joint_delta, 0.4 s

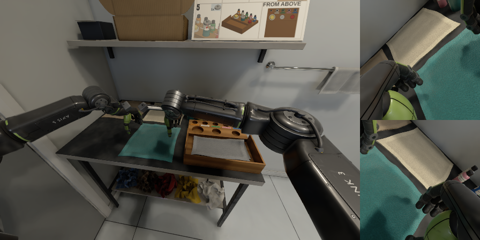R joints 98 1 -91 78 65 -75 71, 535 123 75, -1 4 -100, 98 20 -1, 46, tips 15 16 124, 21 77 125, 4 77 125, -13 78 122, -28 80 109. L joints 93 65 -84 102 -101 64 -152, 532 296 76, -1 -4 -100, -98 21 0, 67, tips 15 -6 125, 21 -86 126, 4 -90 125, -13 -90 122, -28 -92 108. Torso joints 239. Base. Head 8 35. Camera 109 15 445, 81 11 -58, 14 -99 0

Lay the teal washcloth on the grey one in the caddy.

R485502491506484509509501t500500500i500500500m500500500r500500500l500500500 L483502495504486481506481t500489500i500508500m500510500r500512500l500512500 B500500500 E500501
